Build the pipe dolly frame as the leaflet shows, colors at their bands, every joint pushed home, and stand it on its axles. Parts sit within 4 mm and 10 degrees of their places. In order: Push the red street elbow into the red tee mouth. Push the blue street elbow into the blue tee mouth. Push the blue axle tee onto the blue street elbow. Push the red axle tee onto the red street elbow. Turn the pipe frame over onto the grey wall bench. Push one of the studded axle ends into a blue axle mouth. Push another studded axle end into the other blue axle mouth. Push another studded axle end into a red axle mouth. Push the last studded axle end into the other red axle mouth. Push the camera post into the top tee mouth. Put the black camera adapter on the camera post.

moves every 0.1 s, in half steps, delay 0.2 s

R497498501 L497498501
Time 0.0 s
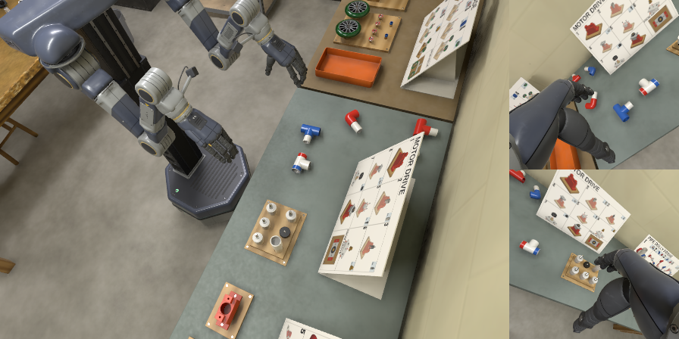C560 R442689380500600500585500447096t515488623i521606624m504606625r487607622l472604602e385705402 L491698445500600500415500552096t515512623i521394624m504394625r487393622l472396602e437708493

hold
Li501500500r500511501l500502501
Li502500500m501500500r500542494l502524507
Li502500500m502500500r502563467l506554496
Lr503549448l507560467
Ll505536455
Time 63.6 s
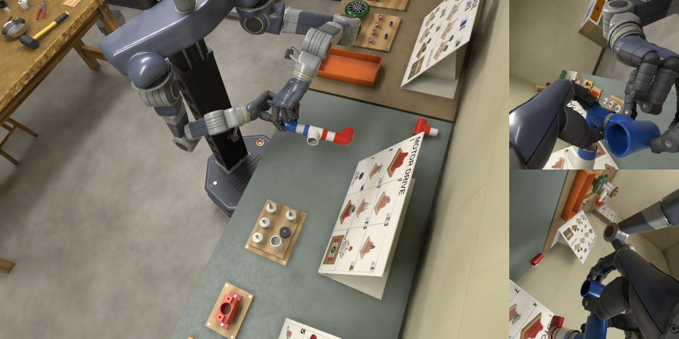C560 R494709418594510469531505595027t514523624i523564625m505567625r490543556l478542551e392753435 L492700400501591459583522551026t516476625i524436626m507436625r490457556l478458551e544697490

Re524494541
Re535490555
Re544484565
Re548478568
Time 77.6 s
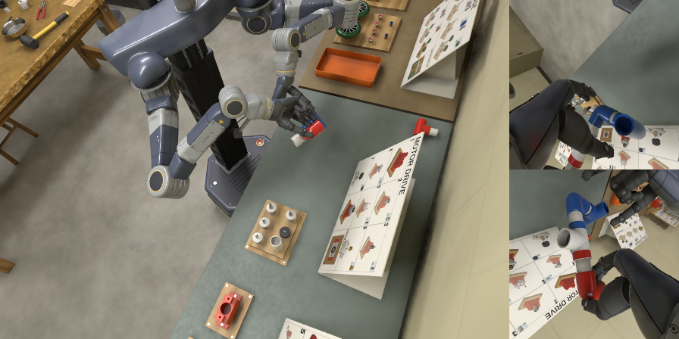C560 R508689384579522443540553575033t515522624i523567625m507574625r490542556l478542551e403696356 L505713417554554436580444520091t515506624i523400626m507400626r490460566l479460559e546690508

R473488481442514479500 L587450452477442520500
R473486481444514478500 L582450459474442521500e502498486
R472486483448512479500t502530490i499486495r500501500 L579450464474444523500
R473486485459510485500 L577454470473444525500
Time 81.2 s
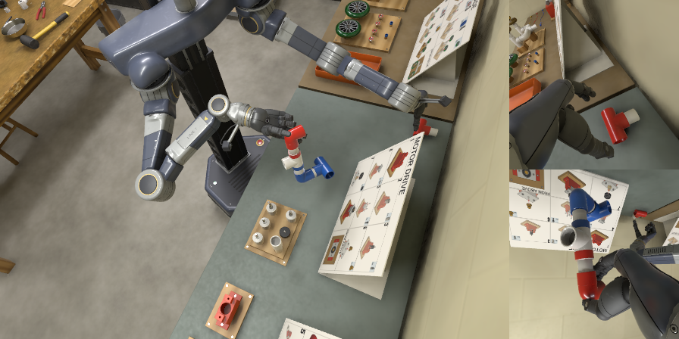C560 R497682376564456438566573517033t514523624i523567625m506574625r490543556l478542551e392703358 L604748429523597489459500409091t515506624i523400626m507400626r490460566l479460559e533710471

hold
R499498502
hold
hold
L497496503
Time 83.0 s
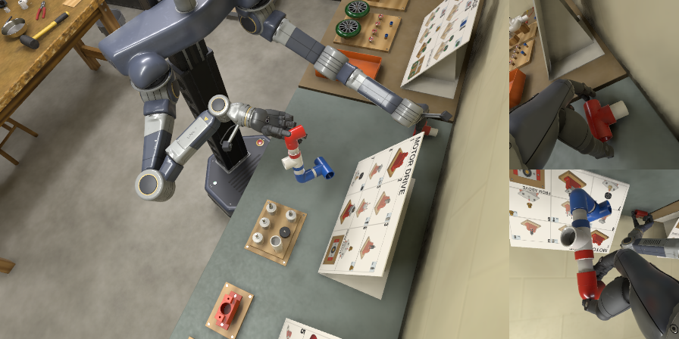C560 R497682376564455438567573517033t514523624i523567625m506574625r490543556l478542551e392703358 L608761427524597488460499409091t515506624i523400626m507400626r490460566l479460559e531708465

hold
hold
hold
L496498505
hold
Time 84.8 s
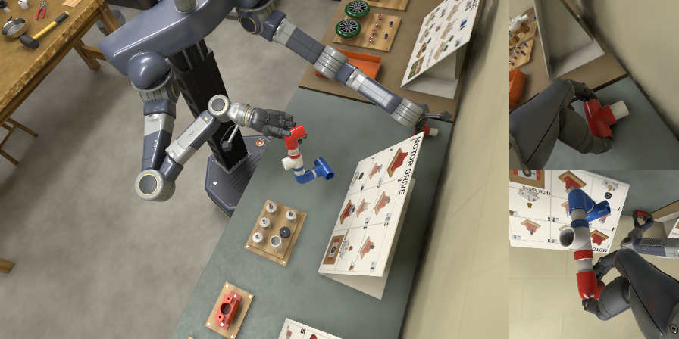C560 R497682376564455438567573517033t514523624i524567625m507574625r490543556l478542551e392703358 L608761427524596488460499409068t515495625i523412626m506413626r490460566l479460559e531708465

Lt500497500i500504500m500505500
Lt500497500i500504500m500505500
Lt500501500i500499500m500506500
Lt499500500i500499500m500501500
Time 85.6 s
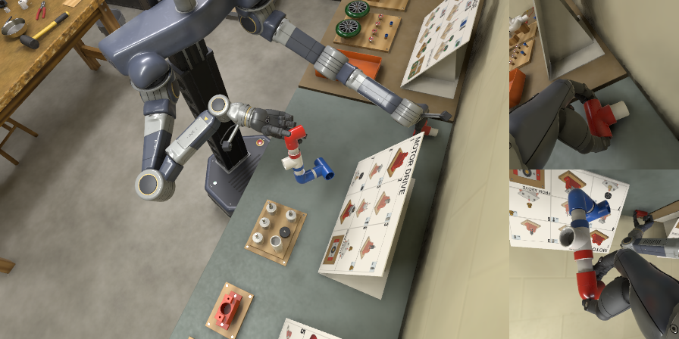C560 R497682376564455438567573517033t514523624i524567625m507574625r490543556l478542551e392703358 L608761427524596489460499409054t515487624i523418625m507419626r490460565l479460558e531708465

Lt502470494i499518498m499523494r500500497
Lr500500497l500500498
Lm498523493r500500497l500500498
Rt502529491m498483495
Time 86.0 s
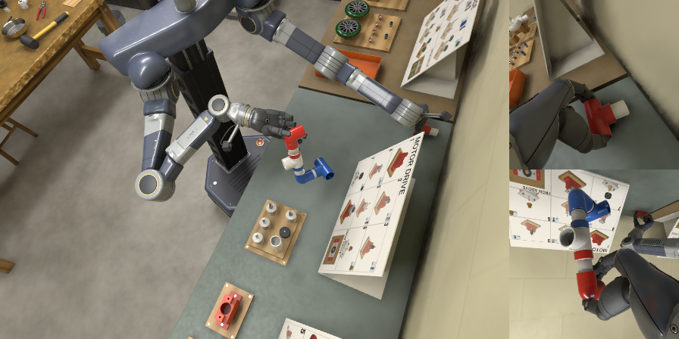C560 R497682376564455438567573517033t514523624i524567625m507574625r490543556l478542551e392703358 L608761427524597489460499409051t516486624i523420625m508419626r490460561l479460555e531708465

L497486503t501470494r500499497l500499498
L497466503
L488444498501506498500
L470426490501516496500i500517497r499499499l500499499e510512533
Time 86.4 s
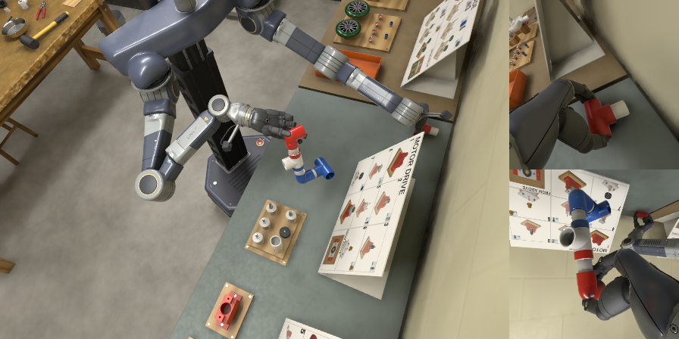C560 R497682376564455438566573517033t515523624i524567625m506574625r490543556l478542551e392703358 L608758427524596488460499409051t516486624i522420625m507419626r490459558l479459552e531708466

L452422485499526496500
L440424479497536495500
L430426475498544493500r500499499
L423428473499554489500
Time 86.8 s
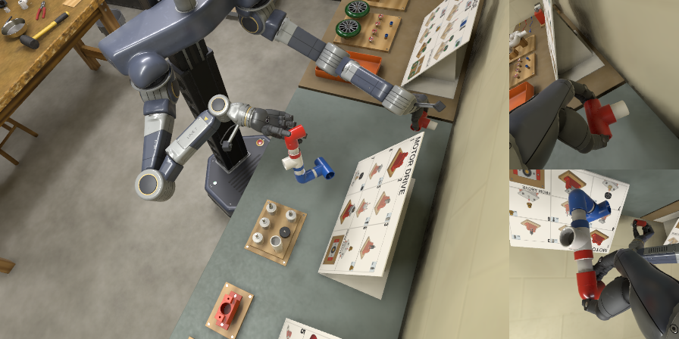C560 R497682376564455438567573517033t515523624i524567625m506574625r490543556l478542551e392703358 L599741423525595483443500418051t516486624i522420625m507419626r490459557l478458552e533713475

L417430469499562489500e502522540
L419432470499564489500e505512537
L423434471499566489500e504508533
L425438472499566489500e503506528
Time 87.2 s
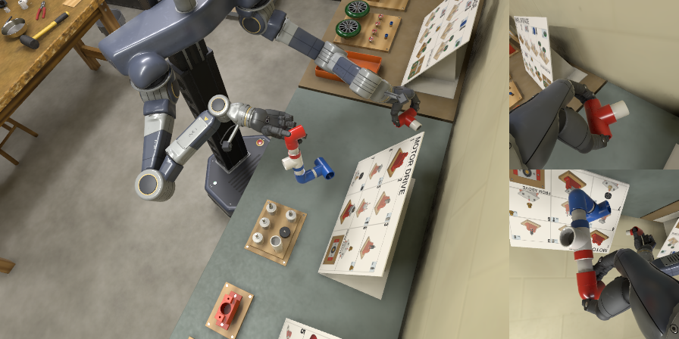C560 R497682376564455438567573517033t515523624i524567625m506574625r490543556l478542551e392703358 L582726416523593472414506450051t516486624i522420625m507419626r490458556l478458551e533718484

L427442472497566489500e505502525
L429442473497564489500e506496521
L429440471497564489500e508490515
L428438470497566489500e510486509
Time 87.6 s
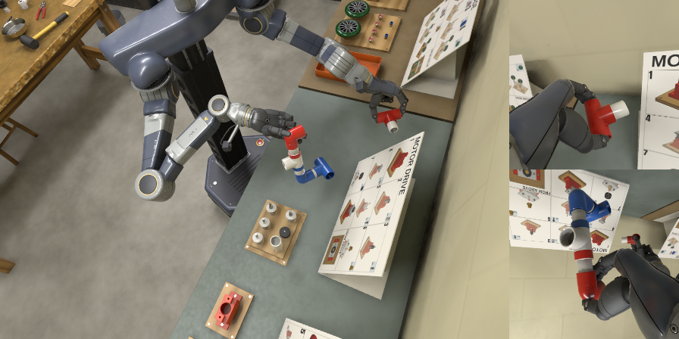C560 R497682376564455438567573517033t515523624i524567625m506574625r490543556l478542551e392703358 L565713409514591462401514497051t516486624i522420625m507419626r490458556l478458551e534719490

L428438470499566489500e511484504
L426436470497564489500t500470494r500499499l500500499e514476496
L421434466497564491500e514470488
L415430464497564491500e514462475
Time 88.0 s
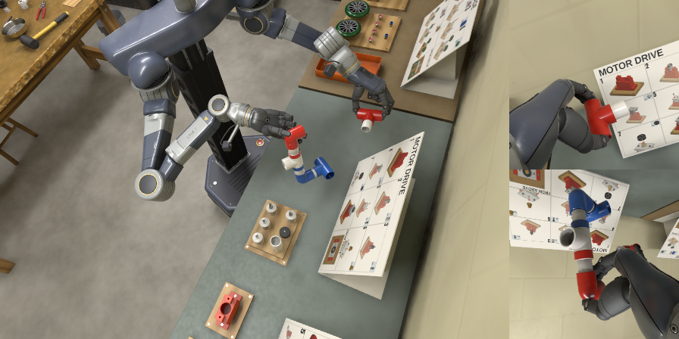C560 R497682376564455438567573517033t515523624i524567625m506574625r490543556l478542551e392703358 L549700402502590457413523544051t516486624i522420625m507419626r490458556l478458551e537715491

L409426462497562491500e514456463
L412434461499552491500e511452453
L417444463498540493500e505456451
L432462470499524497500
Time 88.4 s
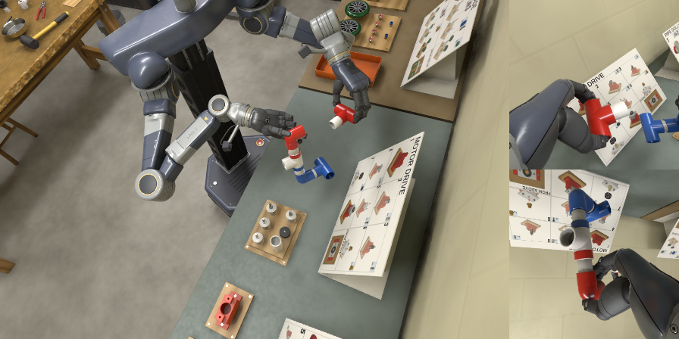C560 R497682376564455438567573517033t515523624i524567625m506574625r490543556l478542551e392703358 L530685394490590458443529577051t515486624i523420625m507419626r490457555l478458550e540705483

L450482480
L474492490
L492496498497500501500
hold
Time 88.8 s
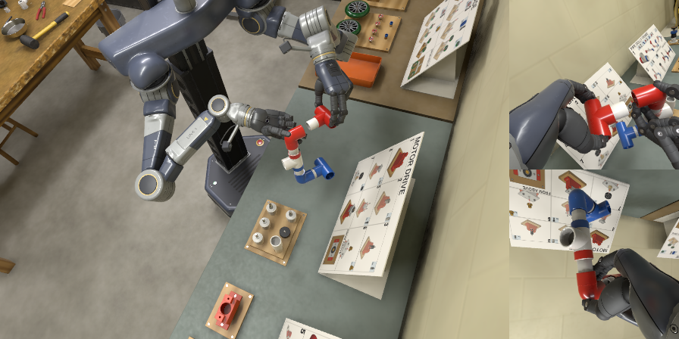C560 R497682376564455438567573517033t515523624i524567625m506574625r490543556l478542551e392703358 L519680388487590459452530583051t515486624i523420625m507419626r490457555l478458550e539700476

L499500504
hold
L498498499
L496496494501504498500
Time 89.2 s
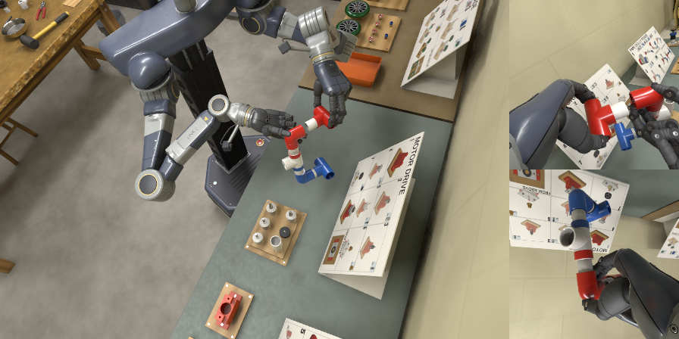C560 R497682376564455438567573517033t515523624i524567625m506574625r490543556l478542551e392703358 L519680388486590459452531582051t515486624i523420625m507419626r490457555l478458550e539701476

L493494489501508496500
L494492487501508498500
L494494487501506498500
L492496493501504498500
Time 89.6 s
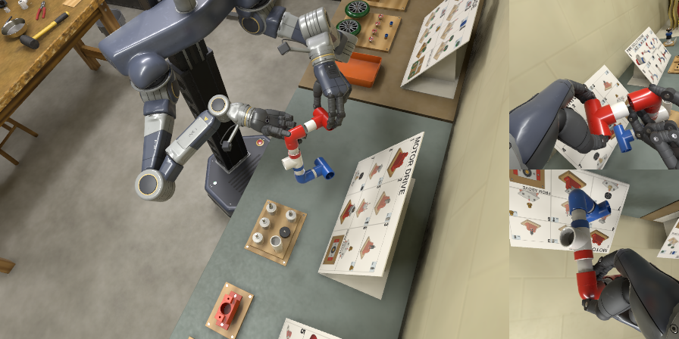C560 R497682376564455438567573517033t515523624i524567625m506574625r490543556l478542551e392703358 L518679386486590460456531585051t515486624i523420625m507419626r490457555l478458550e539699474

L489498496
L488498498
L488498498
L486498498
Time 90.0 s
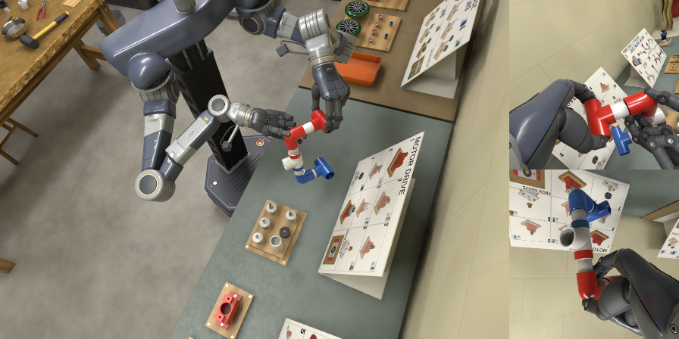C560 R497682376564455438567573517033t515523624i524567625m506574625r490543556l478542551e392703358 L516679384486591460458531585051t515486624i523420625m507419626r490457555l478458550e539699473

L486498498
hold
hold
hold
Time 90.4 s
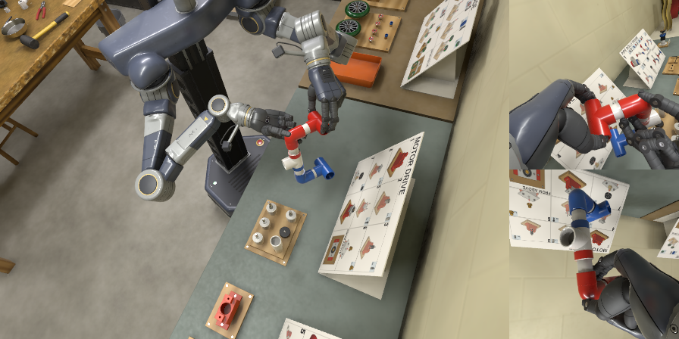C560 R497682376564455438567573517033t515523624i524567625m506574625r490543556l478542551e392703358 L514679383486591460458531585051t515486624i523420625m507419626r490457555l478458550e538698471

hold
hold
L499500502t502470494i501516498m499523492
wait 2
L494500500
L488500498
L486498498
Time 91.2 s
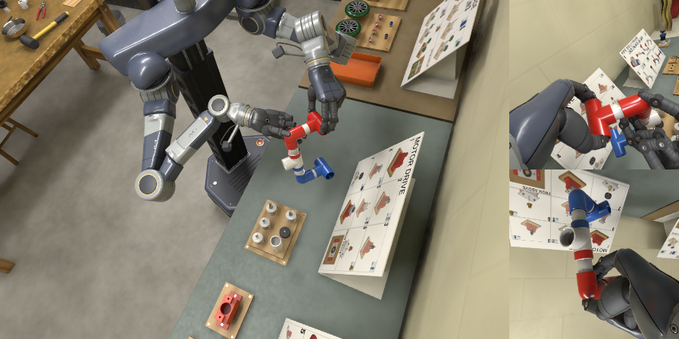C560 R497682376564455438566573517033t515523624i524567625m506574625r490543556l478542551e392703358 L514679383486591460458531585051t515486624i524420625m508419626r490457555l478458550e538698471

L486498498
L486500498
L486500498t504470494
hold
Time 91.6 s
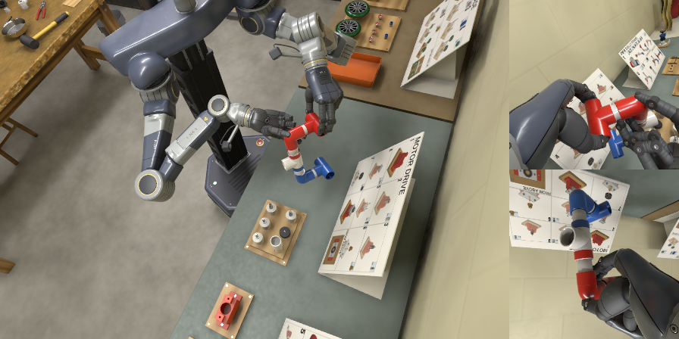C560 R496682376564455438567573516033t516522624i524566625m506574625r490543556l478542551e392703358 L512679382486591460458531585052t514486624i524420625m507419626r490457555l478458550e538698470

hold
hold
L497500503
L504500506
L506500506
